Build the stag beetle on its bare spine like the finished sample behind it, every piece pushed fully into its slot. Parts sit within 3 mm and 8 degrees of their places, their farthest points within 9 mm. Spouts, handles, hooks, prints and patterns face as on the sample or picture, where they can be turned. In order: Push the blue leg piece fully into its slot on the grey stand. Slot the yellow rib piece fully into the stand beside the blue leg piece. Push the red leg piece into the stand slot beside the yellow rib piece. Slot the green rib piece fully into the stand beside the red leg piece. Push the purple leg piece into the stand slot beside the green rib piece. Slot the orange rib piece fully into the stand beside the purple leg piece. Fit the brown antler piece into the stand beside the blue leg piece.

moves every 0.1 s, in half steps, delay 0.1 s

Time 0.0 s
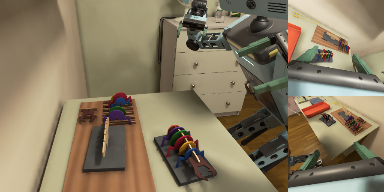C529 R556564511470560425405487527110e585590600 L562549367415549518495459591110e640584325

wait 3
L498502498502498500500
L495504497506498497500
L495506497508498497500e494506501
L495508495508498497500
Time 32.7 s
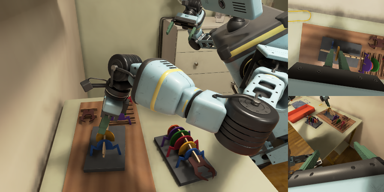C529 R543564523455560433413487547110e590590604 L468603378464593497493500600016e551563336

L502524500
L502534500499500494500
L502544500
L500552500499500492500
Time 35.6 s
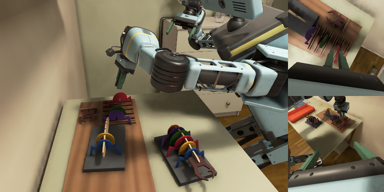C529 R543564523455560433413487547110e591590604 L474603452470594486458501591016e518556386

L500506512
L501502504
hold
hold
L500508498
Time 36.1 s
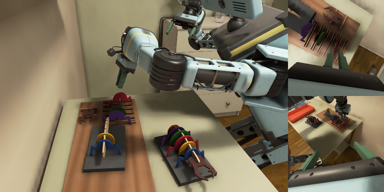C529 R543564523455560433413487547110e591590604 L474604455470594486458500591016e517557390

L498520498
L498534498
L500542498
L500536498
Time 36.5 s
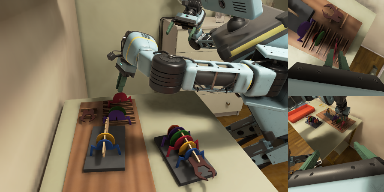C529 R543564523455560433413487547110e591590604 L474609455470594486458500591016e517559390

L500526500e500508498
L500514502e500500500
hold
hold
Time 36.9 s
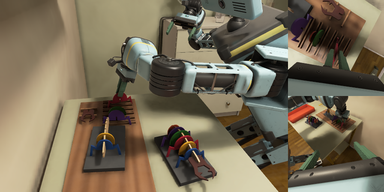C529 R543564523455560433413487547110e591590604 L474614455470594486458500591016e517562389

L500500500500500500484
hold
hold
hold
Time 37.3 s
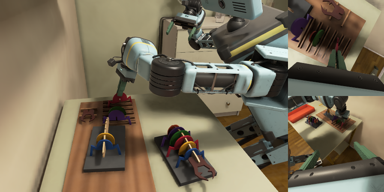C529 R543564523455560433413487547110e591590604 L473614455470594486458500591004e517562389

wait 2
L500488500
L502474498
L500454486500502500500
L499442468500504500500
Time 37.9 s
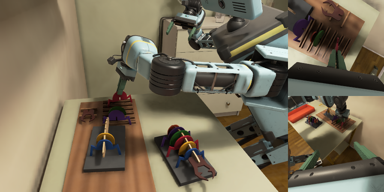C529 R543564523455560433413487547110e591590604 L474611454470594486458500591004e517560389

L497452440500510500500
L495470414500514498500
L495480402500516498500e533492412
L495480400500518500500e539492413
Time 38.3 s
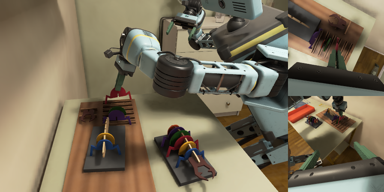C529 R543564523455560433413487547110e591590604 L472601439469594489466501594004e522556373

L495480402498518500500
L495480402498516500500
L495482402500516500500
L495482402500516500500
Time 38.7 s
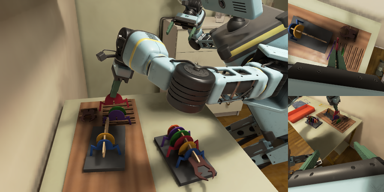C529 R543564523455560433413487547110e591590604 L471597420468594491477501597004e529556360

L495482400500516500500
L495482402500516500500e552500446
L496494408500512500500
L498506421498506500500
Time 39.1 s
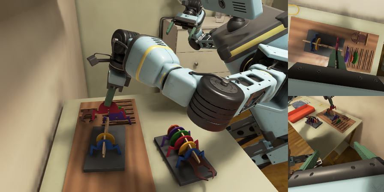C529 R543564523455560433413487547110e590590604 L469593396467594496491501600004e542558344

L498518450
L499520478
L499514496
L500506500
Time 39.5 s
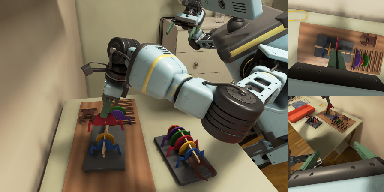C529 R543564523455560433413487547110e590590604 L469596387467594496493501600004e546560341

hold
hold
L498506500502502500500
L498516500504502497500
L498532498503500495500
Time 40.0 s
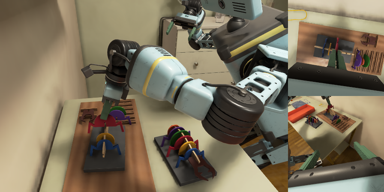C529 R543564523455560433413487547110e590590604 L469597387467594497493501600004e546561340

L500542498501500496500
L502538500499500496500
L500542500
L500542498
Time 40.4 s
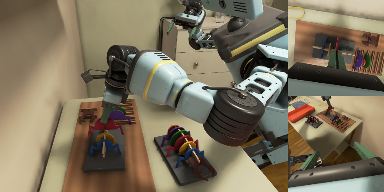C529 R544564523455560433413487547110e590590604 L469600387467594498493500600004e546562340

hold
hold
hold
L500536498
L500538498
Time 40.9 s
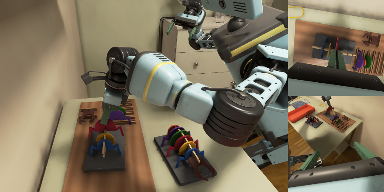C529 R544564523455560433413487547110e590590604 L469601387468595498493500600004e546562340

L500548498
L500554498
L502550498
hold
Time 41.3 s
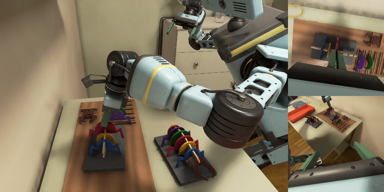C529 R544564523455560433413487547110e590590604 L469604387468595498493500600004e546564340

hold
hold
L500536498499500496500
L500538498
L499542496
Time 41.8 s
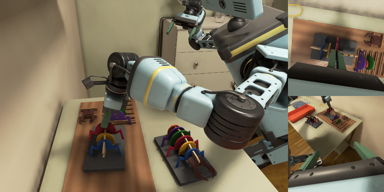C529 R544564523455560433413487547110e590590604 L469605387467594498493500600004e546564340

L499546496
L499544496
hold
hold
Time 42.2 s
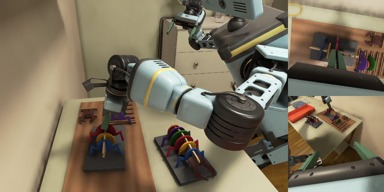C529 R544564523455560433413487547110e590590604 L469606387467594498493500600004e546564339

hold
L501520496498500498500
L501508496498500500510
L499504496498500500505
L500502498
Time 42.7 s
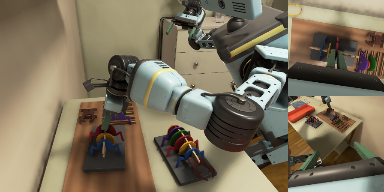C529 R543564523455560433413487547110e590590604 L469607386467594497493501600013e547564339

Le500492500
L500498500
L500480498
L497462496500500500507
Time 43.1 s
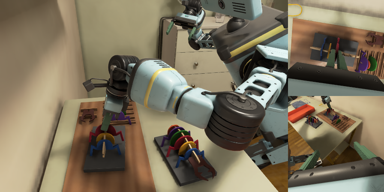C529 R543564523455560433413487547110e590590604 L469606386467594497493501600009e547563339

L494468489
L494486485502500498500
L497506490
L497516496
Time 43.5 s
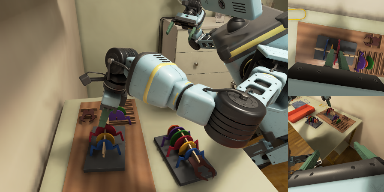C529 R543564523455560433413487547110e590590604 L468601384468595498493500600016e547562339

L500524500
L500526500500500498500
L502538500499500494500
L502550500499500492500
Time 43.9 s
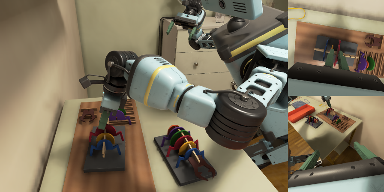C529 R544564523455560433413487547110e590590604 L468603384467594498493500600015e547563339

L502560500499500492500
L502562498499500492500
L502554498
hold
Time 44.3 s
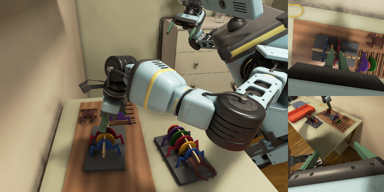C529 R544564523455560433413486547110e590590604 L468606384468595499493499600015e547564339

hold
L500524500499500496500
L500504502500500498500
L501492504500500500500
L500482512e495486505
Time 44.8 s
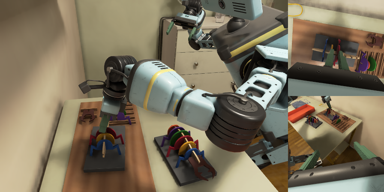C529 R543564523455560433413487547110e590590604 L468606384469595500493498600015e547564339

L503482536
L505492560498498500495
L506504580
L508508592498498498500
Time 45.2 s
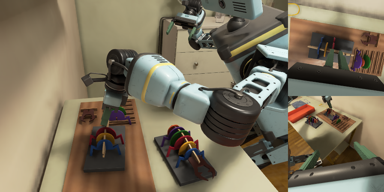C529 R543564523455560433413487547110e591590604 L469603392468595499493498600010e544562342

L508510596e453494548
L508510596498498500500e455488551
L508510594
L508510594500496500500
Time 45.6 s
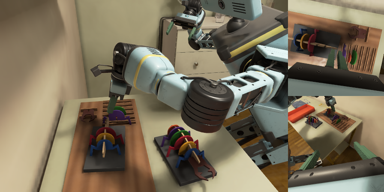C529 R543564523455560433413487547110e591590604 L471605415468595497491500600011e532560355

L509516586
L505512574
L504512550500500500500
L502510528
